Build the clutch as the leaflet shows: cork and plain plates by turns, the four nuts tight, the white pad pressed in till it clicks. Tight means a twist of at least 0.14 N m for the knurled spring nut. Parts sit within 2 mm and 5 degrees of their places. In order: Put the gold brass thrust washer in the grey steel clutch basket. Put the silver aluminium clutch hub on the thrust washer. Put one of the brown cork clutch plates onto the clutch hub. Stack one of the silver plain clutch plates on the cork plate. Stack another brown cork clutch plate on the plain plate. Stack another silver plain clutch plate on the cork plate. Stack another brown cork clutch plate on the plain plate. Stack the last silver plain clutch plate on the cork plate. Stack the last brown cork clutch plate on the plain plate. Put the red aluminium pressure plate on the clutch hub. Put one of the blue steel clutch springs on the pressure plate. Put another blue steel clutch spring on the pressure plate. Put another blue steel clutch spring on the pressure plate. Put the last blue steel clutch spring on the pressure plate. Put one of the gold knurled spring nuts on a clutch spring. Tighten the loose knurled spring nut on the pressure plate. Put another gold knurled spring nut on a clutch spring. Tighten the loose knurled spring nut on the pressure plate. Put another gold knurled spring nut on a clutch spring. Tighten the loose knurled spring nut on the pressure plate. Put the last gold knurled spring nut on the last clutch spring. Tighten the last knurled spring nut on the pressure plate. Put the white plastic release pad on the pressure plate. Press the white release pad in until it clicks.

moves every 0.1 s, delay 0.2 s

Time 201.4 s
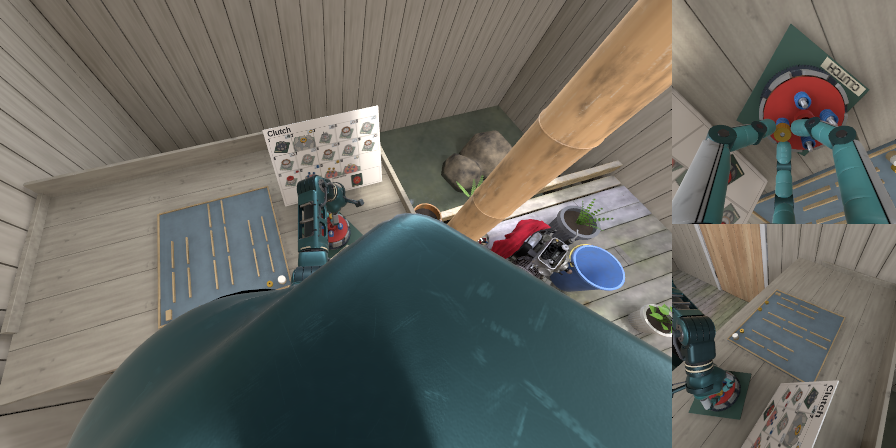C563 R494696357500600500437500423022t500480652i516509651m483510651e486635278 E447563

hold
hold
R500500500500500500500i501501500m499500500
Rt500499500
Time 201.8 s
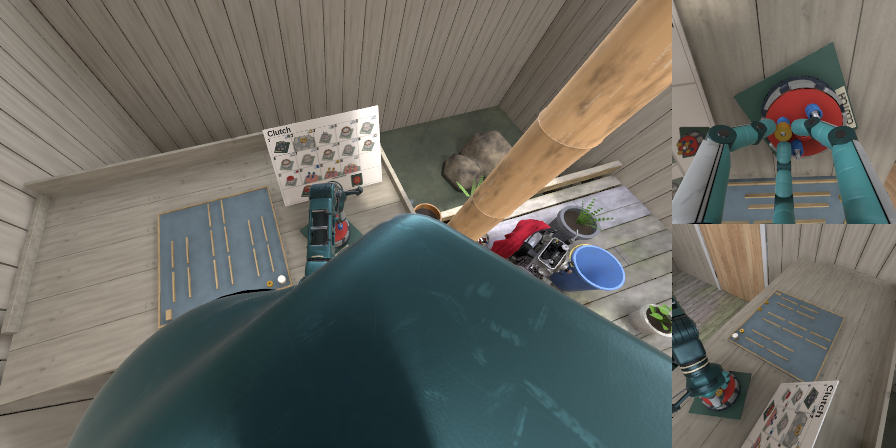C563 R494696357500600501474501404023t500480652i517510652m483510652e488637274 E447563

hold
Rt500501500i499499500m502499500
Rt500504500i497498500m504498500
R500500500499501500500
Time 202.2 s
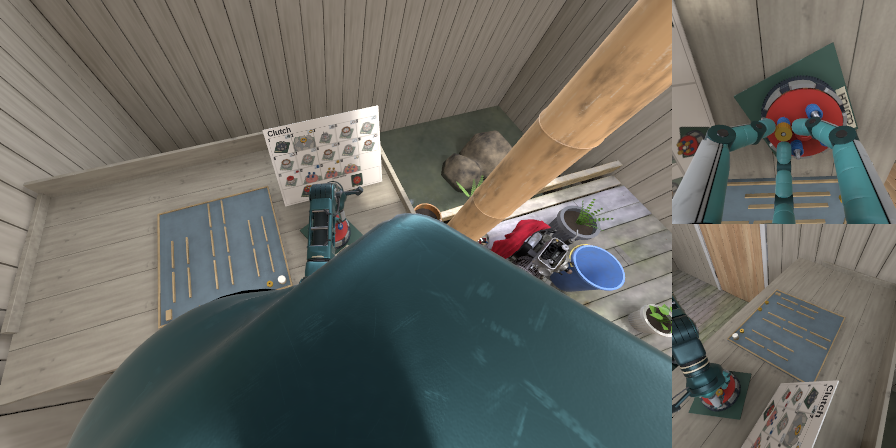C563 R494696357500600501474501404025t500479652i517510652m482510652e488637274 E447563

Rt500504500i497498500m503498500
R500500499500502500500t500501499i498499499m503498498
R500500499500506500500t500504498i494496497m507496496
R500501499500511500500t500507496i490494494m510494494
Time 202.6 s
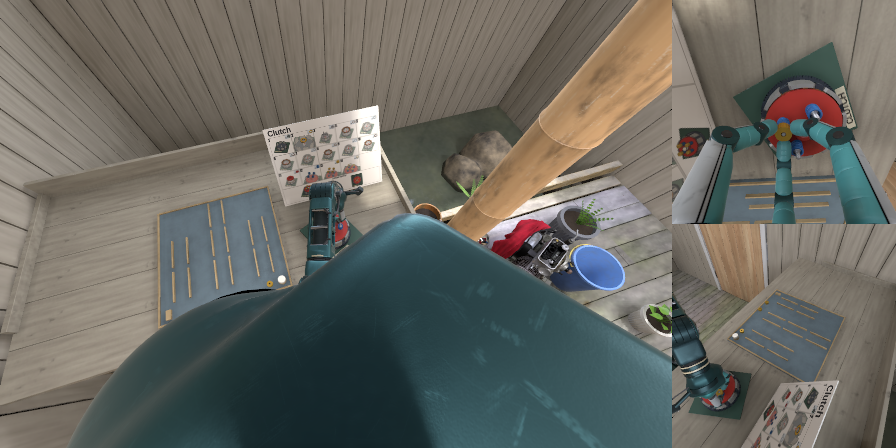C563 R494696357500600500473500404019t500482652i515509652m485509653e488637274 E447563

R500500500500524500500i492495495m509495495
R499500500500538500500i493496496
R499500500500544500500
R500499500500545500500
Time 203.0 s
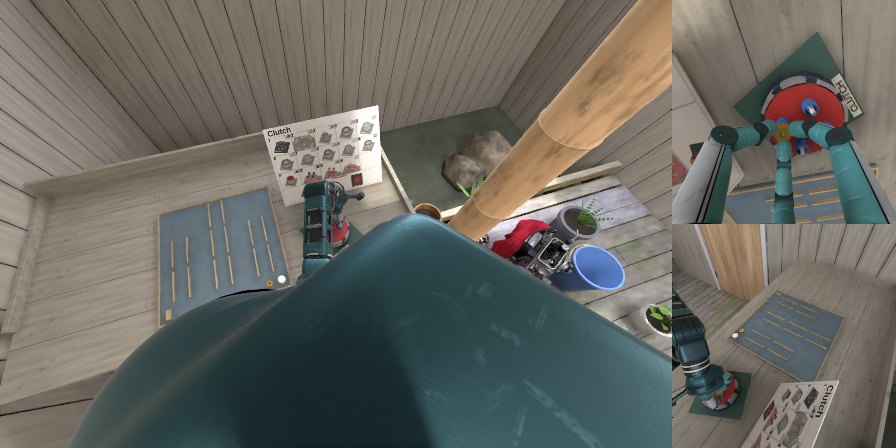C563 R494696357500600500447500415016t500482651i513508651m486508651e487636275 E447563

R500499500500545500500
R500500500500544500500
R500500500500544500500
R500499499499545500500
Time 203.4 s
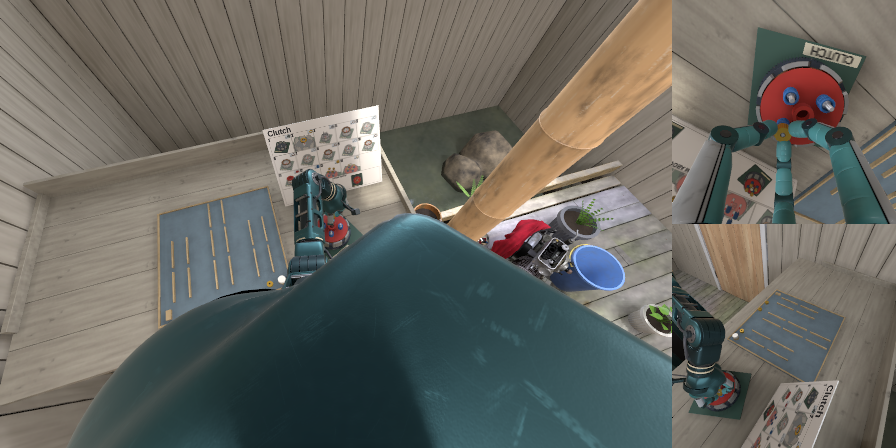C563 R494696357500600501406500466016t500482651i513508651m486508651e484631284 E447563

R500499499499545500500
R500499499499541500500
R500499499499526500500
hold
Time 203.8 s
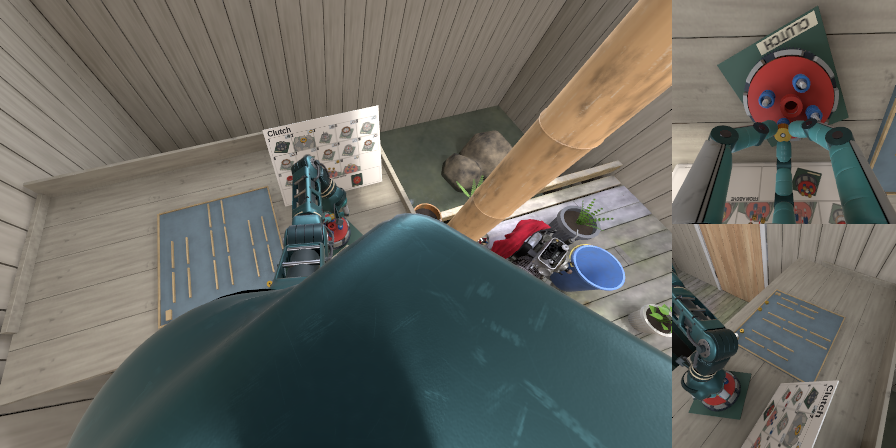C563 R494696357500600501405500532016t500482651i513508651m486508651e483621297 E447563

R501499499500501500500
hold
Rt500505498i495496498m506495497
R500500499500499500500t500501499i498499499m502498499
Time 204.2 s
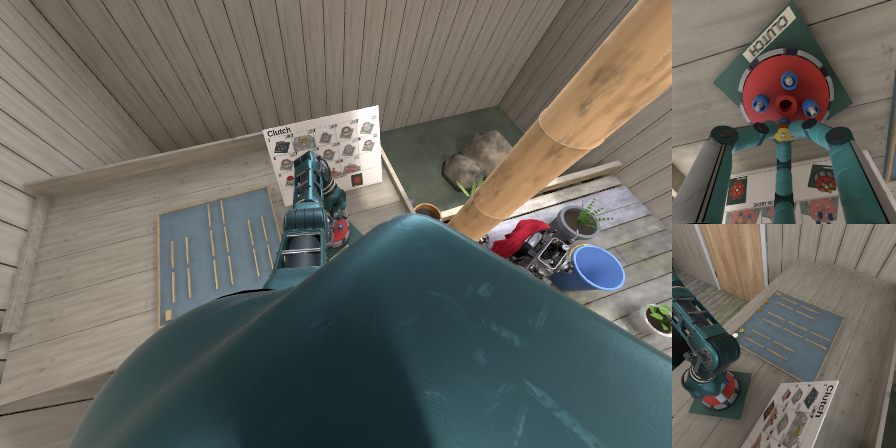C563 R494696357500600500411500546016t500483651i514508651m486508651e483615303 E447563

R500500499500494500500t500499500i501500500m499500500
R500500499500478500500t500498500
R500500499500462500500
R500500499500454500500
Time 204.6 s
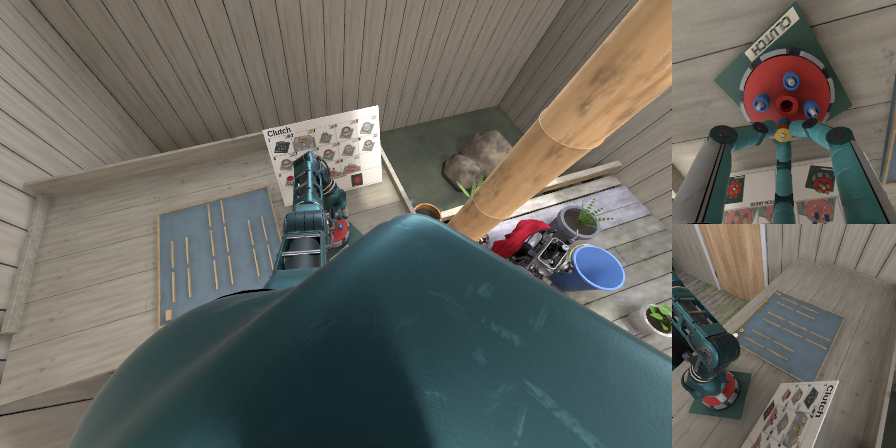C563 R494696357500600500408500539019t500482651i515508651m484509652e483616302 E447563

R500500500500453500500t500501500
R499500500501453500500
R500500500501453500500
R500500500501453500500
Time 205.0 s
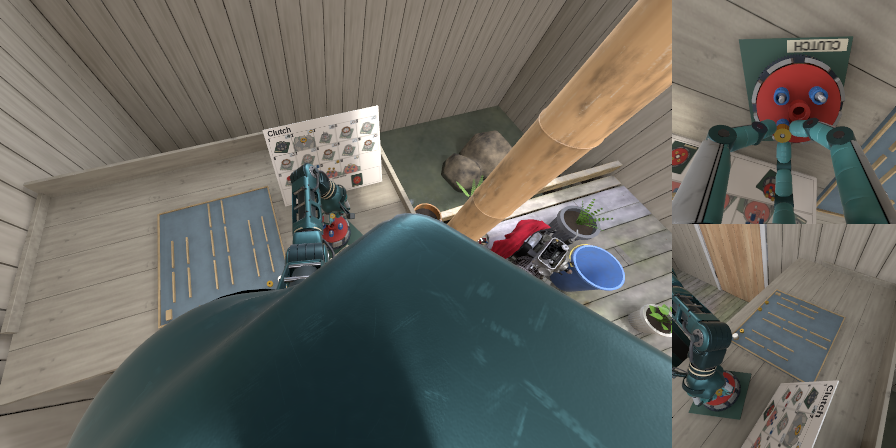C563 R495696357500600499404500473020t500481651i515508651m484509652e483628289 E447563

R500500500500453500500
R500500500500453500500
R500500500501456500500
R500500500501473500500t500502499
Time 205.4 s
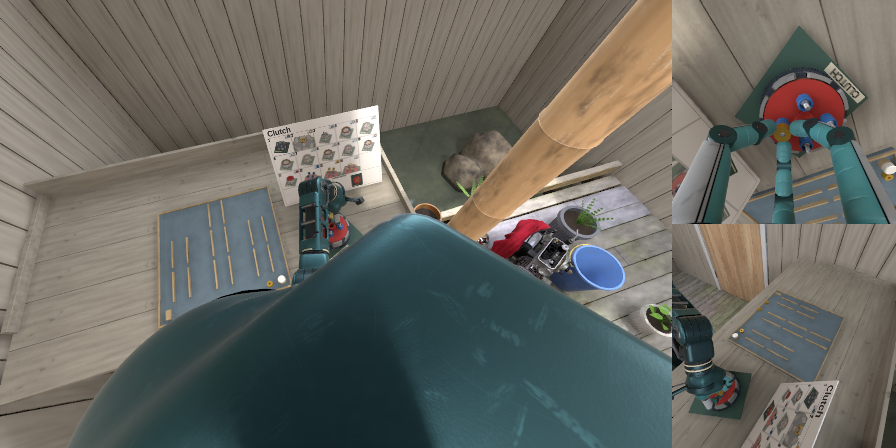C563 R494696357500600499444500417020t500481652i515508651m485509652e486635278 E447563

R500500500501490500500
R500500500
Ri500500499
Rt500498501i502501501m501499501
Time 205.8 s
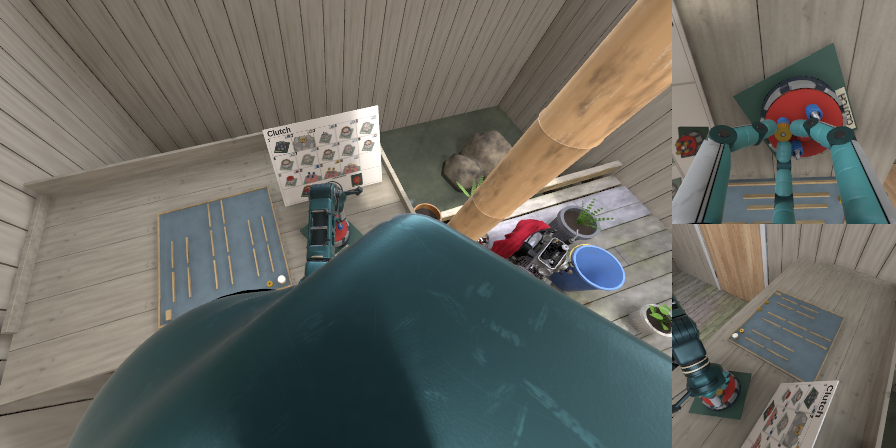C563 R494696357501600501475501403020t500481651i515509651m485509652e488637274 E447563

Rt500499501i499500500m501499500
R500500499499501500500t500503499i495497498m505497497
Rt500503499i495497499m504498498
R500500500500502500500i497498499
R500500500500506500500t500503499i496498499m504498499
R500500500500512500500t500504499i495497498m505497498
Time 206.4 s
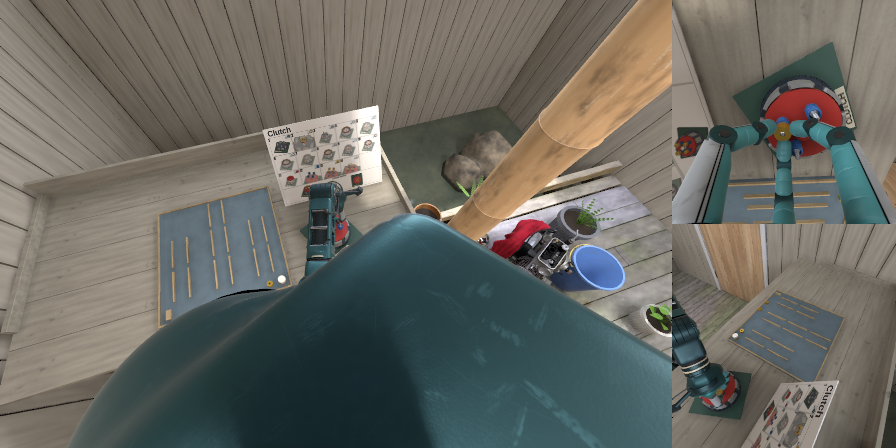C563 R494696357500600500474500404018t500481652i514508651m486508651e488637274 E447563

R500500500500525500500t500505498i495497497m505497497
R500500500500537500500
R500500500500543500500i495497497m506496497
R500500500500545500500t500506497i494496497m507496496
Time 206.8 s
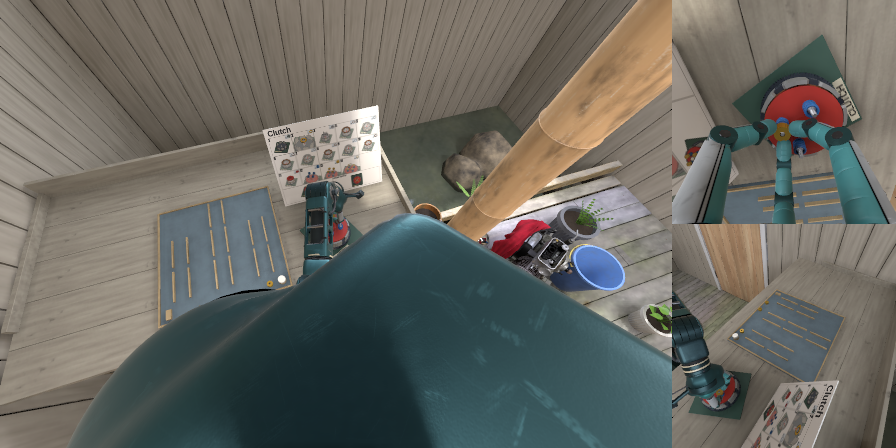C563 R494696357500600500454500411017t500481652i514508651m486508651e487636275 E447563

R500500500500546500500t500507497i493496497m508495496
R500499500500545500500m508495496
R500499500500545500500m508495496
R500500500500545500500i493496496m508494495
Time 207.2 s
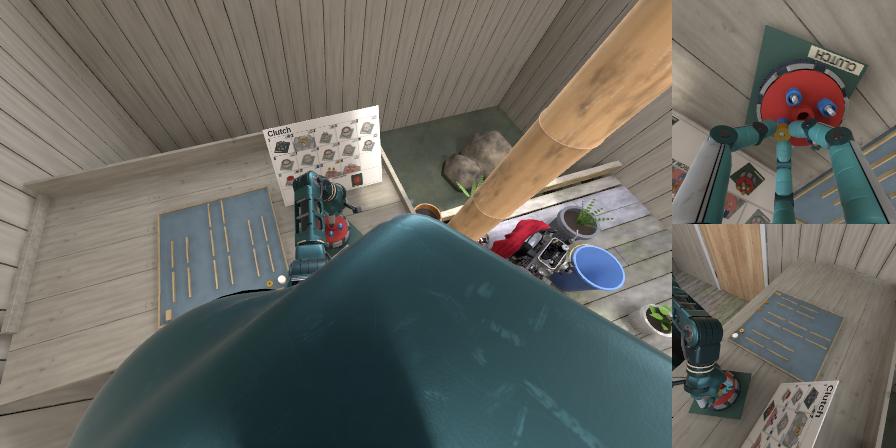C563 R494696357500600500409500458016t500481651i513508651m486508651e484631284 E447563

R500500500499545500500
R500499499499541500500
R501499499500526500500
Rm508494496
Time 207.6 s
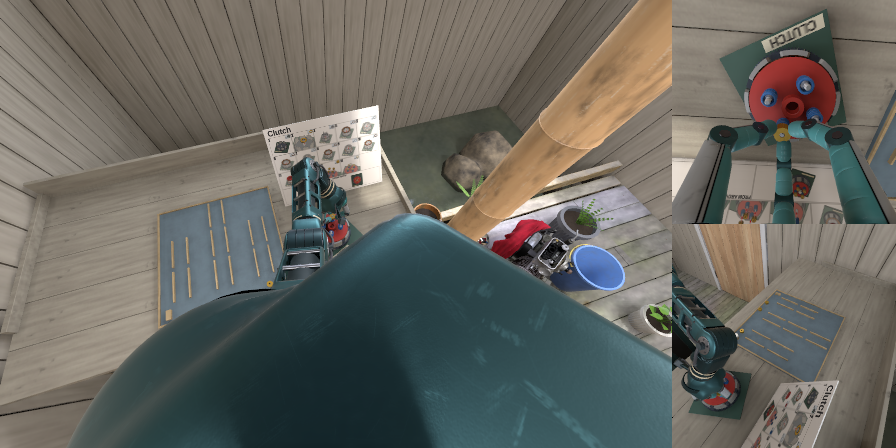C563 R494696357500600501403500524016t500482651i513507651m486508651e483621298 E447563

hold
hold
R500500499499498500500t500503499i496498498m504497498
R500500499499494500500t500499500i500500501m501500500
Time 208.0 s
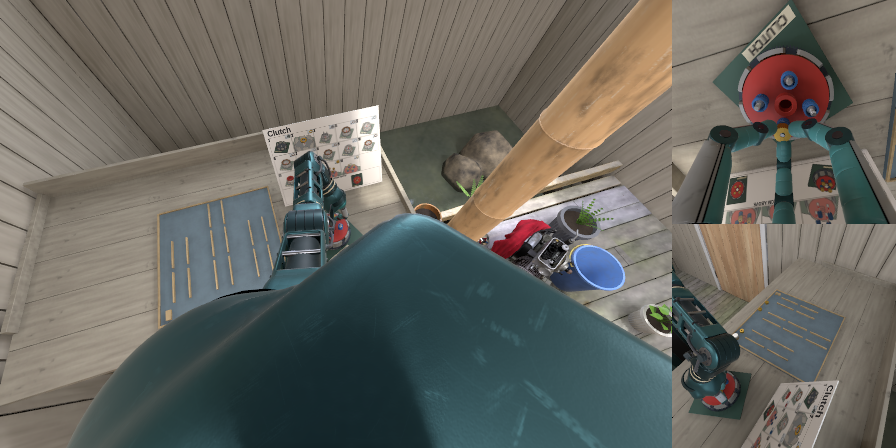C563 R494696357500600501411500546016t500482651i513508651m486508651e483615303 E447563

R500500499500478500500i501501500m499500500
R500500499500462500500t500499500
R500500499500454500500
R500500499501452500500
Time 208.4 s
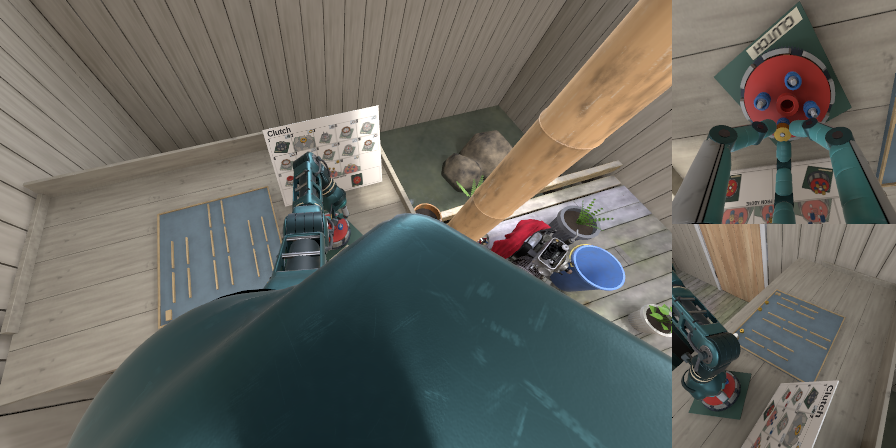C563 R494696357500600500406500533019t500480652i514508652m485509652e483618300 E447563

R500500500501452500500t500501500
R500500500501452500500m501499499
R500500500501453500500
R500500500501453500500
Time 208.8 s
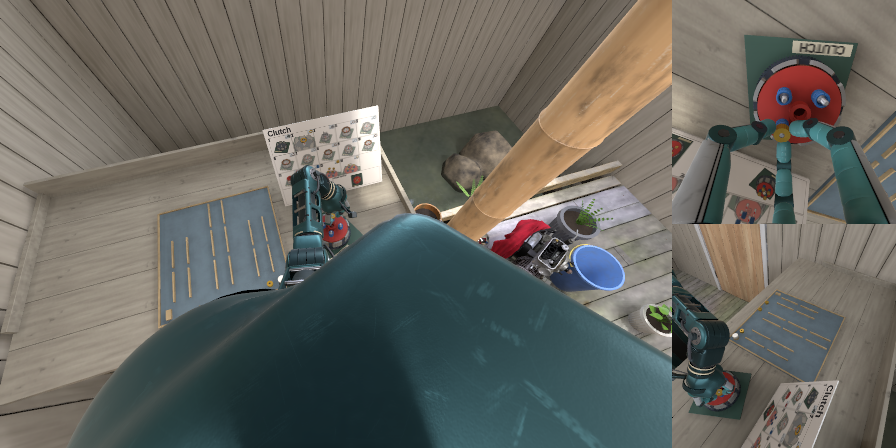C563 R494696357500600500406500465020t500480652i514508651m484509652e484630286 E447563

R500500500500453500500
R501500500501456500500t500501499
R501500500501473500500
hold
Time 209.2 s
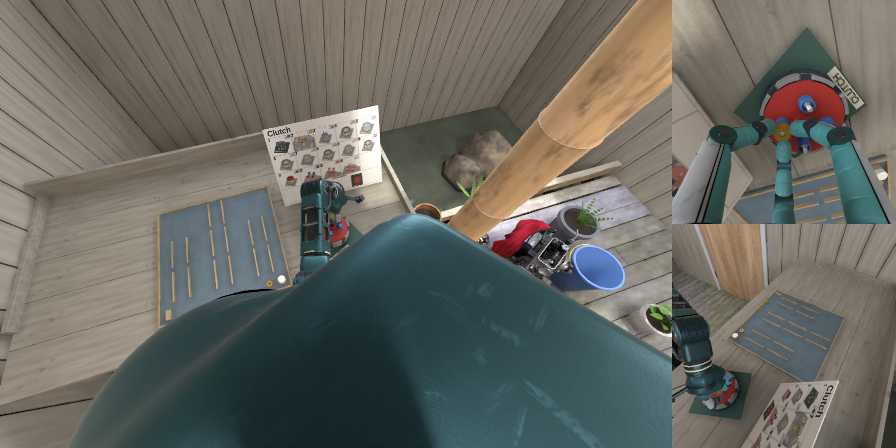C563 R494696357500600499452499413019t500480652i515508651m485509651e487636276 E447563

R500500500
R500500500500500500500t500501500
hold
hold
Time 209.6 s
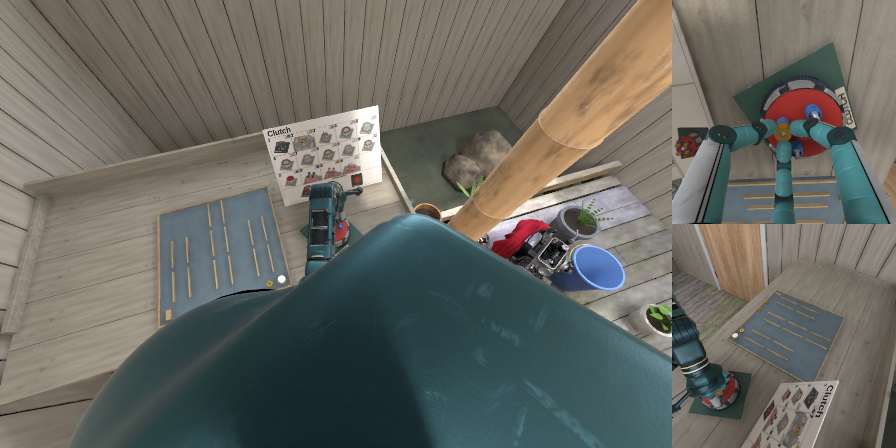C563 R494696357500600500474500404019t500481651i515509651m485509651e488637274 E447563

Rt500498501i503501502m500500502
Rt500499500i501500500m499500500
R500500500500501500500t500504499i496497498m504498498
R500500500500503500500t500508497i490494495m509495495
R500500500500506500500i492495497
R500499500500511500500t500505498m507496497
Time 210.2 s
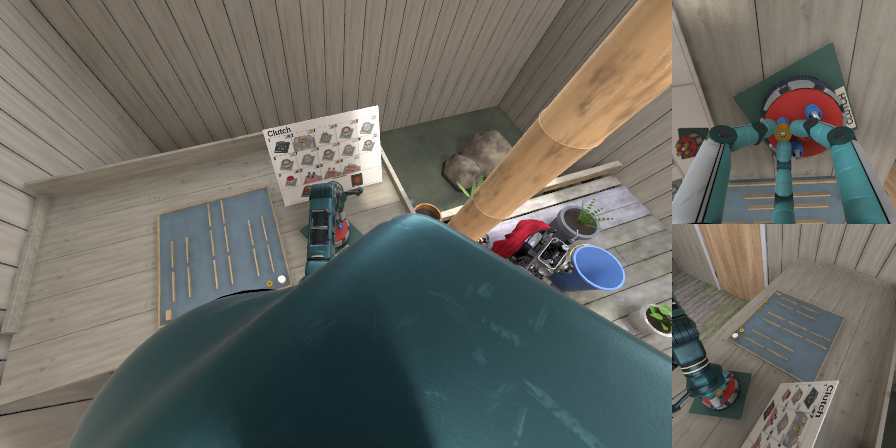C563 R495696357500600500473500404018t500482651i514508651m486508651e488637274 E447563

R499499500500524500500
R499500500500537500500
R499500500500544500500
R499500500500545500500t500507497i492496496m508495496
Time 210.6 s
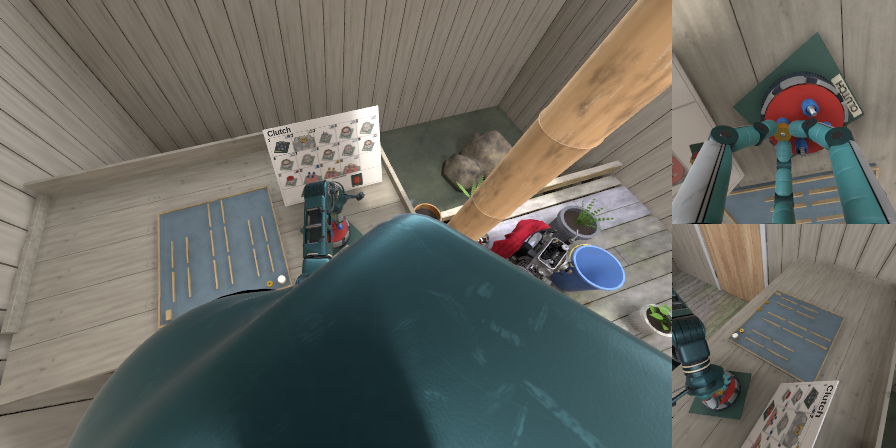C563 R494696357500600500448500415016t500482651i514508651m486508651e487636275 E447563

R500500500500545500500
R500500500500545500500
R500500500500545500500
R500500500499545500500
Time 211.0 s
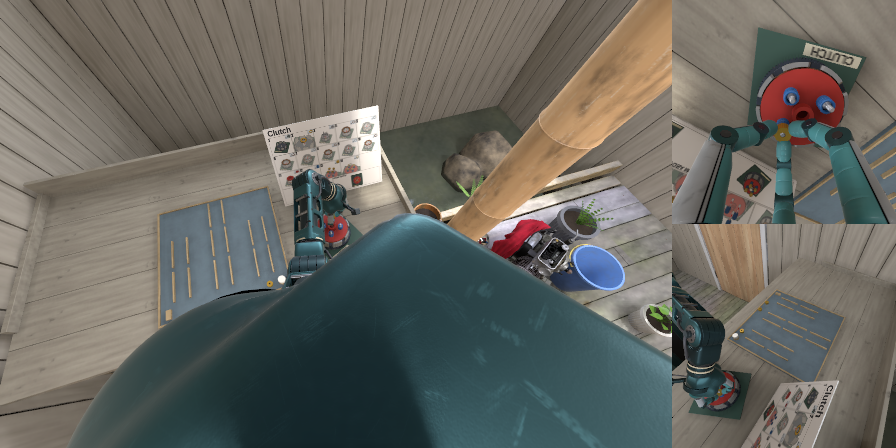C563 R494696357500600501406500466016t500482651i513508651m486508651e484631284 E447563

R500500500499545500500
R500500500500541500500
R500499499500526500500
hold
